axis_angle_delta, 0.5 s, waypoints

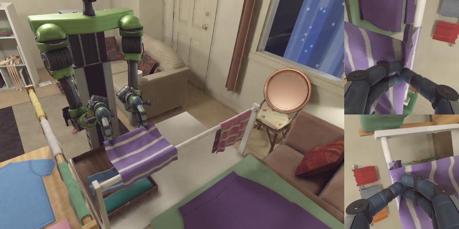R 663 -205 393, 89 -18 -42, -40 13 -91, 0, tips 0 -5 143, 12 6 145, -12 7 145. L 663 -44 395, 90 -14 -42, 42 1 91, 0, tips 0 6 142, 12 -6 144, -12 -6 144. Base. Camera 1305 -412 1004, -63 51 -59, 60 80 5

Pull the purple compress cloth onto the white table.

right position: -2.7 4.5 -2.0; rotation: 0.46 0.75 0.47 7.5; thumb: 0.0 1.5 -0.8; index: 0.0 -1.3 -0.6; middle: 0.0 -1.3 -0.6
left position: -2.8 4.5 -2.0; rotation: 0.01 0.82 0.57 7.3; thumb: 0.0 -1.2 -0.6; index: 0.0 1.1 -0.5; middle: 0.0 1.0 -0.5
